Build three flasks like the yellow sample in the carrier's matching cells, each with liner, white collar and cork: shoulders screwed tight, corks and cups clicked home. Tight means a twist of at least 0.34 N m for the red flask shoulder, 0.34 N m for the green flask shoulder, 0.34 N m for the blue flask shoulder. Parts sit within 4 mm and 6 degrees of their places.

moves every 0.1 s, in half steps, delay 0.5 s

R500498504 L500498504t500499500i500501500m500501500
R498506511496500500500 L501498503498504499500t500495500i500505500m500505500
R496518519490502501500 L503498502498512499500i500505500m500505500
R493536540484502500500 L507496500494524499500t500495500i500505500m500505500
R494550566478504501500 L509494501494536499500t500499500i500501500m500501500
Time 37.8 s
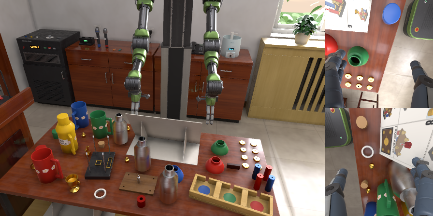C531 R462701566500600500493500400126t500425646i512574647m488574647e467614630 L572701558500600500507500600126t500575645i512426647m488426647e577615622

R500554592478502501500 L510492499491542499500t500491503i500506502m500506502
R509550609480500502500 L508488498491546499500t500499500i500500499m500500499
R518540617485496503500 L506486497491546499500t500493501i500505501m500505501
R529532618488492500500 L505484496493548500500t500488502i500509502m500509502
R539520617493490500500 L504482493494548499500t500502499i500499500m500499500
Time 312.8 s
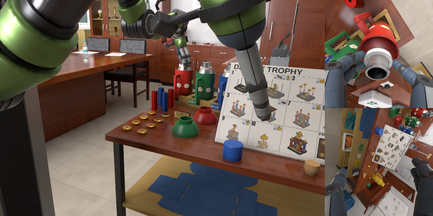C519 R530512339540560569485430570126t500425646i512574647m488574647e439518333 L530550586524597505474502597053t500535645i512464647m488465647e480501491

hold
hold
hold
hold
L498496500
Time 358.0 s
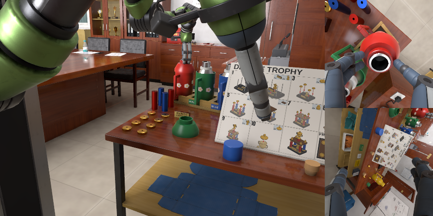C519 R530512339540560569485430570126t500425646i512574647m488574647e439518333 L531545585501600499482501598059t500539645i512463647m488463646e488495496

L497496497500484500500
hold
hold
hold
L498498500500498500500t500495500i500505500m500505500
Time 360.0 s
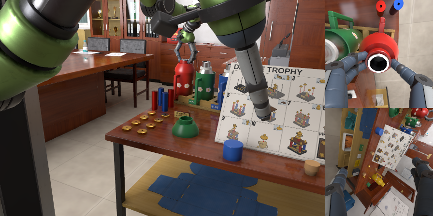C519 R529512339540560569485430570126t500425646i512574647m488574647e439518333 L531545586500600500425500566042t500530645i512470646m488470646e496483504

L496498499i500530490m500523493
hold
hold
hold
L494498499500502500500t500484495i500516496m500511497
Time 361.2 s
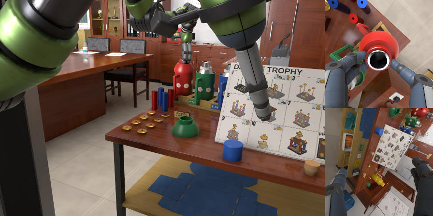C519 R530512339540560569485430570126t500425646i512574647m488574647e439518333 L531545586500600500488500599043t500530644i512468647m488473646e487496495

L494450403500512500500m500492501
L493492381500514500500
L492530368498516500500
L491550366498516500500
L490558368498518501500
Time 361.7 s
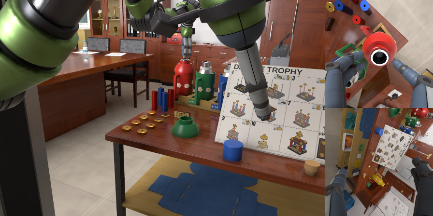C519 R530512339540560569485430570126t500425646i512574647m488574647e439518333 L531537585500600500488500599061t500539645i512460647m488463646e487496495

L490560368500518502500
L490558368500516500500
L490558368498516500500
L490558368498516500500
L490558368498518500500
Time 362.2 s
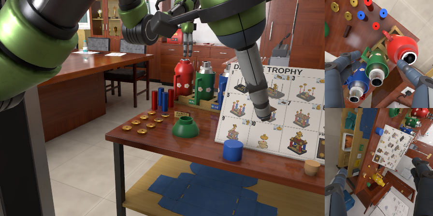C519 R530512339540560569485430570126t500425646i512574647m488574647e439518333 L530535562500600500497500600073t500546646i512456647m488455647e481507479

L490558368500516500500
L490558369498516500500
L492558370498516500500
L492558370498516500500
L492558370500516500500
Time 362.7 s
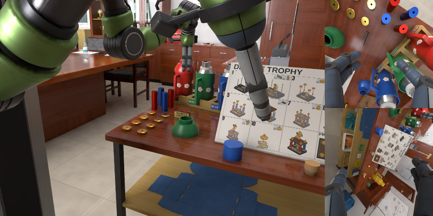C519 R530512339540560569485430570126t500425646i512574647m488574647e439518333 L528547536500600500509500600073t500546646i512456647m488455647e469516458

L490558369500516500500
L491560374498518500500
L491562380498516500500
L494564410498512500500
L494558443
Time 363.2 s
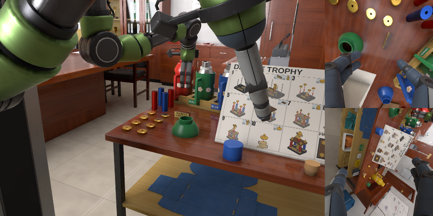C519 R529512339540560569485430570126t500425646i512574647m488574647e439518333 L527559509500600500521500598073t500546646i512456647m488455647e454519442

L496540474
L498522491
hold
hold
L498498500
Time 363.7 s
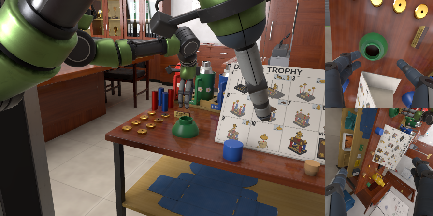C519 R529512339540560569485430570126t500425646i512574647m488574647e439518333 L525571484499600501531500595073t500546646i512456647m488455647e439517437

hold
L498506500t500495500i500505500m500505500
L496520501500502498500
L496536501t500495500i500505500
L496548501t500495500i500505500m500505500
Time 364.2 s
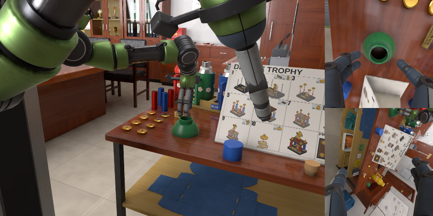C519 R529512339540560569485430570126t500425646i512574647m488574647e439518333 L525577481499600500532500595073t500546646i512456647m488455647e438517437

L498544501t500495500i500505500m500505500
Lt500495500i500505500m500505500
Lt500495500i500505500m500505500
Lt500495500i500505500m500505500
Lt500495500i500505500m500505500
Lt500495500i500505500m500505500
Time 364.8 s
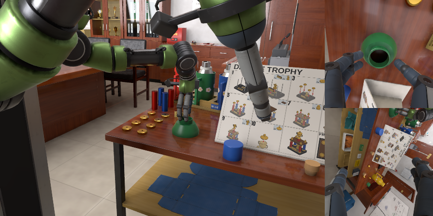C519 R529512339540560569485430570126t500425646i512574647m488574647e439518333 L525583481500600500533500594061t500539646i512462647m488461647e437517437

Lt500498500i500505500m500506500
Lt500494499i500505499m500505499
Lt500481494i500514496m500514496
L500500502t500469488i500522493m500522493
Lt500467486i500525492m500525492
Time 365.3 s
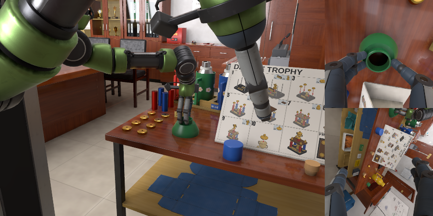C519 R529512339540560569485430570126t500425646i512574647m488574647e439518333 L525585481500600500533500594047t500532646i512469647m488468647e438517437

Lt500467487i500526492m500527492
Lt500468487i500527491m500527491
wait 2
L498498500
L498494501
L499476504500498500500
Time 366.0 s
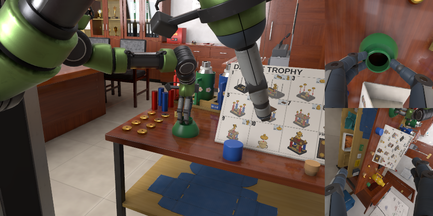C519 R529512339540560569485430570126t500425646i512574647m488574647e439518333 L525585481500600500533500594042t500529644i512470646m488470647e438517437

L501452513500494500500
L510426535500482500500
L518408560500470500500
L525400581500460500500
L529398590500456500500
L529400596500454500500
L529402598500452500500
L529402598500452500500
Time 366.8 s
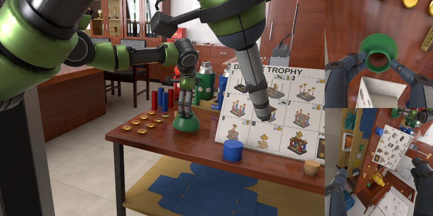C519 R529512339541560569485430570126t500425646i512574647m488574647e439518333 L526577484500600500528500596042t500529644i512470646m488470647e439517437

L531402599500452500500
L533404599500452500500
L533406599500452500500
L535406600500452500500
L536408602500454500500
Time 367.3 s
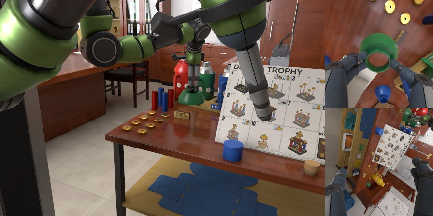C519 R530512339540560569485430570126t500425646i512574647m488574647e439518333 L532557503501600500497500600042t500529644i512470646m488470647e456519443

L537410604500454500500
L541416607500454500500
L542426612500452500500
L545440617500452500500
L546458621500452500500
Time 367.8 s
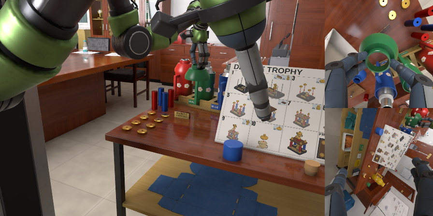C519 R530512339540560569485430570126t500425646i512574647m488574647e439518333 L539539523501600500464501593042t500529644i512470646m488470647e477515458

L545476623500454498500
L541494622502454499500t500469488
L538510617502456499500
L531520599502464500500
L522524576500472498500
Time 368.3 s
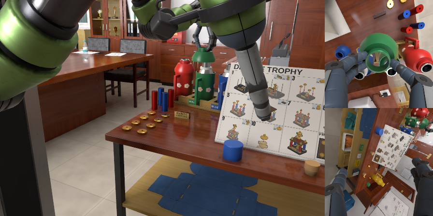C519 R530512339540560569485430570126t500425646i512574647m488574647e439518333 L548524546501600499435501576042t500529644i512470646m488470647e496501478

L511518544
L503510521502492499500
L499502504
hold
L499496498500500498500
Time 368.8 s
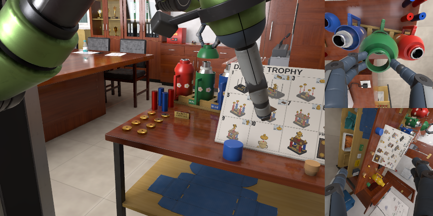C519 R530512339541560569485430570126t500425646i512574647m488574647e439518333 L557524570501600499416501554042t500529644i512470646m488470647e509478498

L499498498
hold
hold
hold
L497496497
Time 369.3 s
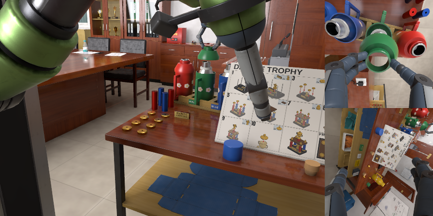C519 R529512339540560569485430570126t500425646i512574647m488574647e439518333 L558527574501600500413501549042t500529644i512470646m488470647e512468503

L495494495
hold
hold
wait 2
L490500483
L483502471498500500500
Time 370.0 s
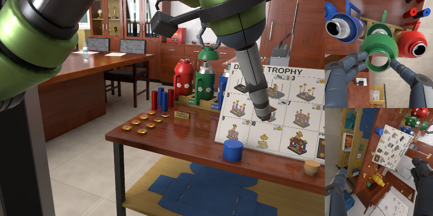C519 R530512339540560569485430570126t500425646i512574647m488574647e439518333 L558526574502600500413502549042t500529644i512470646m488470647e512468503

L477504459
L475506459
L481530468498500501500
L488556481
L496566493
L497560497
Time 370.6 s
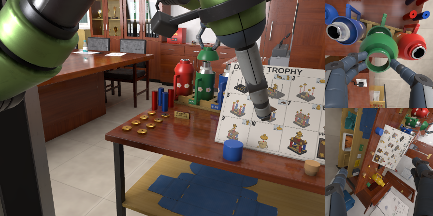C519 R530512339540560569485430570126t500425646i512574647m488574647e439518333 L557527571502600500413502549042t500529644i512470646m488470647e511472501

L498540500
L496524499
L497514497
L497510497
hold
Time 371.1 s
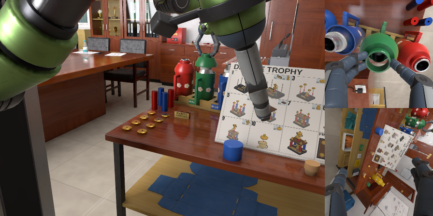C519 R530512339540560569485430570126t500425646i512574647m488574647e439518333 L554535567501600498413502549042t500529644i512470646m488470647e508479497

hold
hold
hold
hold
L499498498
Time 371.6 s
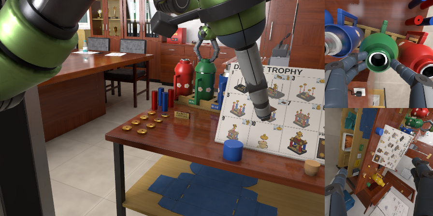C519 R529512339541560569485430570126t500425646i512574647m488574647e439518333 L554541567501600498413502549042t500529644i512470646m488470647e508479497

L499502498
L498506500
L496510499
L496510499
L497508497
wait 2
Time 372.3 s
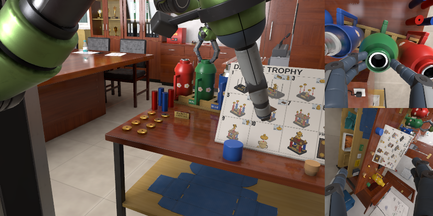C519 R530512339540560569485430570126t500425646i512574647m488574647e439518333 L555542567501600498413502549042t500529644i512470646m488470647e508479497

hold
L498500500500544500500
L498500500500588498500t500470489i500528490
L498500500500624500500
L498500500502636500500
L500500500502640500500
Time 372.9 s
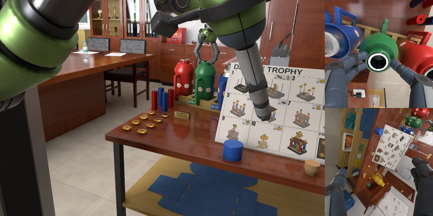C519 R530512339540560569485430570126t500425646i512574647m488574647e439518333 L555543567501600498413502549042t500529644i512470646m488470647e508479498

L500500500502642499500
L500500498500642498500
L500500498500636498500
L500500500502598499500
hold
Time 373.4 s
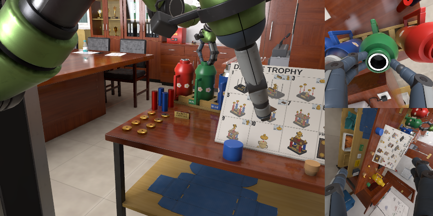C519 R529512339540560569485430570126t500425646i512574647m488574647e439518333 L555544567500600497451503587042t500529644i512470646m488470647e502489491

L498498500500522498500
hold
hold
hold
hold
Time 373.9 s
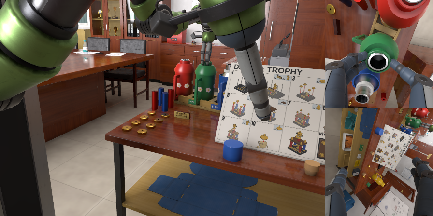C519 R529512339540560569485430570126t500425646i512574647m488574647e439518333 L555544567498600498541503591042t500530644i512470646m488470646e493498487

L499500498500498500500t500484496i500514496m500514496
L499500498500496500500t500499500i500501500m500501500
L499500498500494500500t500501500i500499500m500499500
L497500497500486500500t500503500i500498500m500498500
L497500497500452500500t500503500i500497500m500497500
L497498497500410498500t500506500i500494500m500494500
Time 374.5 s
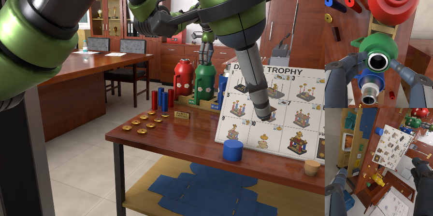C519 R530512339540560569485430570126t500425646i512574647m488574647e439518333 L555544567498600498550502587042t500529644i512470646m488470646e492499487

L497496497502378499500t500507501m500495500
L496494499504362499500t500505501m500497500
L496494499504358501500t500502501
L496494499503356503500
L498494500503356503500
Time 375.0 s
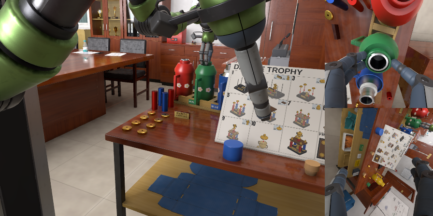C519 R529512339540560569485430570126t500425646i512574647m488574647e439518333 L555544567498600498542503591049t500533645i512468647m488467647e493498487

L498494500503364503500
L496494499503402503500
L495494497501446502500
hold
hold
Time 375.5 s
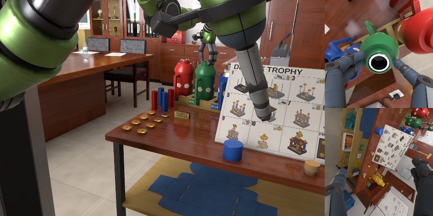C519 R530512339540560569485430570126t500425646i512574647m488574647e439518333 L555544566501600498453502589059t500539646i512463646m488463647e502491490

hold
hold
hold
L498498500
L500498500
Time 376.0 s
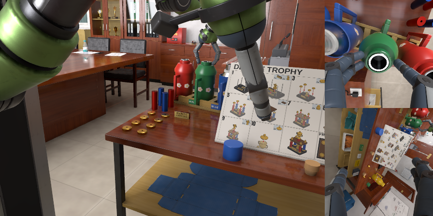C519 R530512339540560569485430570126t500425646i512574647m488574647e439518333 L555544566500600500410500544059t500539646i512463646m488463647e510478498

hold
hold
hold
L499498498500498500500t500496500i500504500m500504500
L499498498500496500500t500495500i500505500m500505500
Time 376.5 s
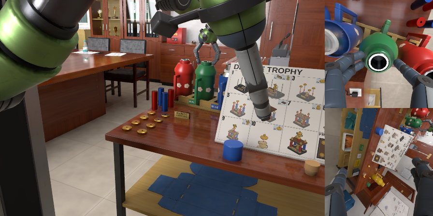C519 R530512339540560569485430570126t500425646i512574647m488574647e439518333 L555544566500600500410500544059t500539646i512463646m488463647e510477498

L497498497500494500500t500495500i500505500m500505500
L497498497500494500500t500495500i500505500m500505500
L497496497500494500500t500494500i500505500m500505500
L499496498500494498500t500498500i500505500m500505500
L499498498500498498500t500500499i500501500m500501500
L499498498500506500500t500487496i500509498m500509498
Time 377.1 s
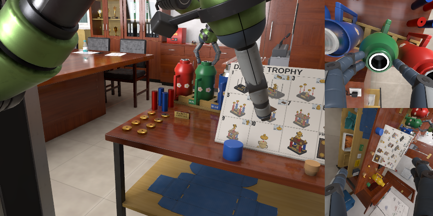C519 R530512339540560569485430570126t500425646i512574647m488574647e439518333 L555544567500600500410500543054t500536646i512465647m488465647e510476498

L497500497500540500500t500473491i500517495m500518495
L499498498500574500500t500465486i500525492m500525492
L497498497500604500500i500525492m500525492
L497498497500616500500m500526491
L497498497502620500500i500526492
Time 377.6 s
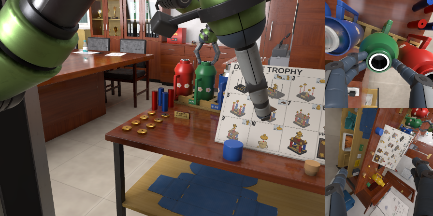C519 R530512339540560569485430570126t500425646i512574647m488574647e439518333 L555544567500600500408500539047t500534646i512470647m488470647e511475499

L496498499502618499500
L496498499502618499500
L498498500500618498500
L498498500500620498500
L498498500502614499500
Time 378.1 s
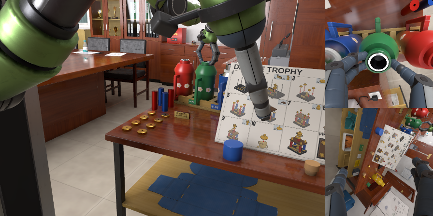C519 R529512339540560569485430570126t500425646i512574647m488574647e439518333 L555544566500600499437501578042t500530644i512470646m488471646e505487492

L498498500502582499500
L498498500502546499500
hold
hold
hold
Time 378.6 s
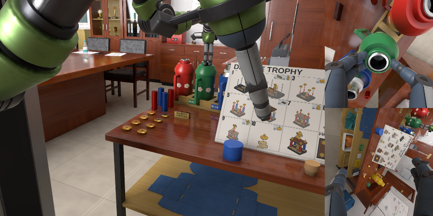C519 R529512339540560569485430570126t500425646i512574647m488574647e439518333 L555544566500600499515501599042t500530644i512470646m488471646e495498486

hold
L497496497500498500500t500483496i500514497m500514497
L497496497500496500500t500499500i500501500m500501500
L499496498500494500500t500501500i500499500m500499500
L499498498502488499500t500502500i500497500m500497500
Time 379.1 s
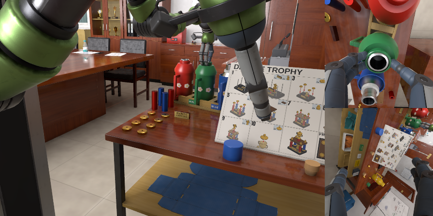C519 R530512339540560569485430570126t500425646i512574647m488574647e439518333 L556544567500600500550501587042t500530644i512470646m488471646e491500486

L499498498500452500500t500503500i500496500m500496500
L497498497500410500500t500505500i500494500m500494500
L496496499500376500500t500506500
L496496499502362500500t500506500
L498494501502358500500t500502501
L498494501501356502500
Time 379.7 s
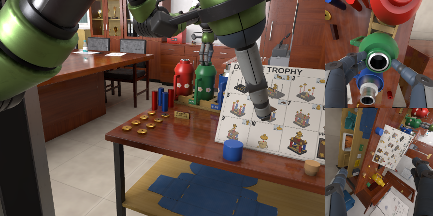C519 R530512339540560569485430570126t500425646i512574647m488574647e439518333 L555544567500600500546500589048t500533645i512468647m488468647e491499486

L498494501501356502500
L496494499501364502500
L494494499501402502500
L495494497501446502500
hold
